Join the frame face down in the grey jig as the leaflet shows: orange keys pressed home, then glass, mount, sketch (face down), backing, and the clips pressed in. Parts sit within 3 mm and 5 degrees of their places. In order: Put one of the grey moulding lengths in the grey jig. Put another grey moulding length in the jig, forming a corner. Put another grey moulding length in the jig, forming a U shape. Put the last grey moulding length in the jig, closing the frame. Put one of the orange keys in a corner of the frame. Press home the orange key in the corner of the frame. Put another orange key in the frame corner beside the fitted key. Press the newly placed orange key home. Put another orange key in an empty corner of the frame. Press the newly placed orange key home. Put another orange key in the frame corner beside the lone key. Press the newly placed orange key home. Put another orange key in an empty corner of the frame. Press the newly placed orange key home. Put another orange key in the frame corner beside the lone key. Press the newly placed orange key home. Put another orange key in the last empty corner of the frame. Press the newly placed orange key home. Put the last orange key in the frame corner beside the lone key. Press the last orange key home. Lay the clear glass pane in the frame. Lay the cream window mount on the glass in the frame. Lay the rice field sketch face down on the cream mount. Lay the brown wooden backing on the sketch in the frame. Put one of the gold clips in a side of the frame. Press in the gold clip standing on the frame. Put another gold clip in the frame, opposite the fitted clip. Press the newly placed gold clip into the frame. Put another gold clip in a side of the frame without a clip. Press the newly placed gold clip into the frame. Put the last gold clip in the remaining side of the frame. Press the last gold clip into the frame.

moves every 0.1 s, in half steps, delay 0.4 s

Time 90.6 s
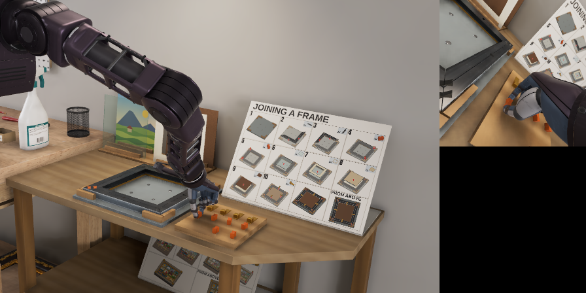C517 R496640560500600500553500585004t513527604i513551605m505536561r492534555l482533549e482551490

R490444515500504500500
R472450548500514500500m500500497r500500498l500500498
R453476581500522500500
R439494606500528500500e490582565
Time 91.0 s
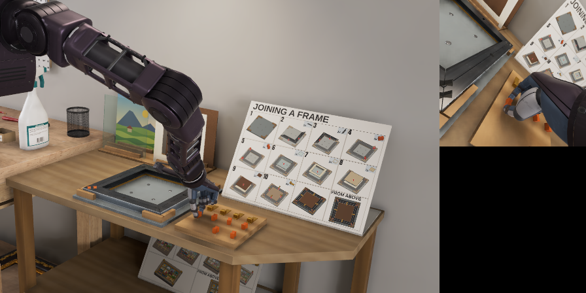C517 R496640560500600500553500585004t513527604i514551605m505536557r492533552l483533547e482551490

R436498615500532500500i501490497m500501499r500501498l500501499
R433498618500532500500
R432500616500532500500
R434500615499532498500
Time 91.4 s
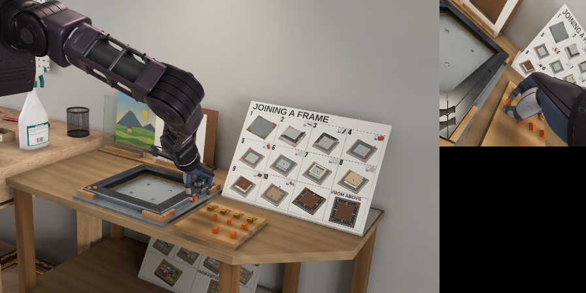C517 R491632568500600500559500580004t513527604i514551605m506536554r492533550l482533545e482552492

R435500611499530498500e454556626
R442498594500524500500e492494629
R456498571500520500500r500501499l500501499e526438624
R472498552500516500500e530420614
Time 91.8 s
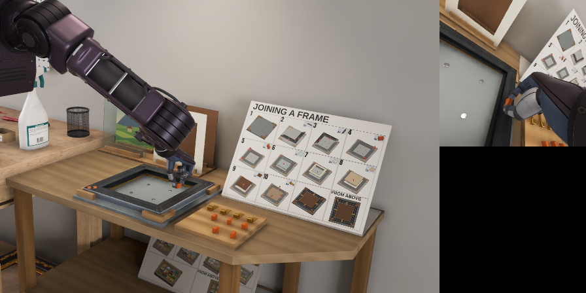C517 R479631591499600500575500566004t513527604i513551605m506537553r492534548l482534544e477571511

R476498547500516500500e510430603
R464500563498518501500e482440616
R449498588498526501500t502510497r499501500e447450637
R438498608499530498500e415458644
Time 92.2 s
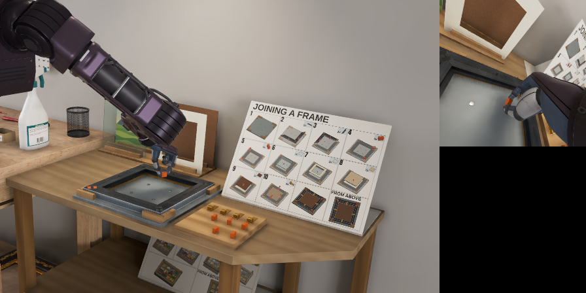C517 R467631610500600500585500552004t513527604i513551605m506537553r492534548l482534544e474573535

R433498612499532498500e390464637
R444504592500526500500e393476605
R465514558500516500500e417490564
R485516525502508499500e453500531
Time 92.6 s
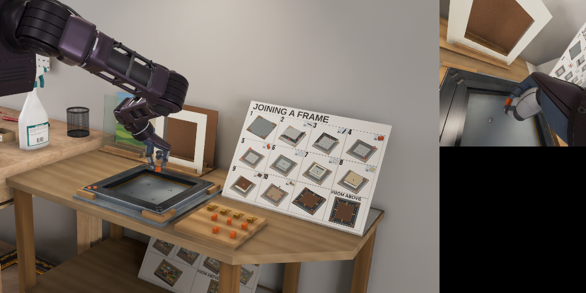C517 R461632622499600500592501540004t513527604i513551605m506537553r492535547l482535543e471560559

hold
hold
hold
hold
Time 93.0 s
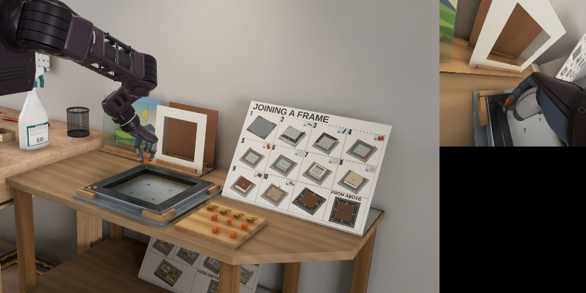C517 R451633640500600500597500523004t514527604i513551605m506537553r491536547l482535543e452556580

hold
hold
R497500497
hold
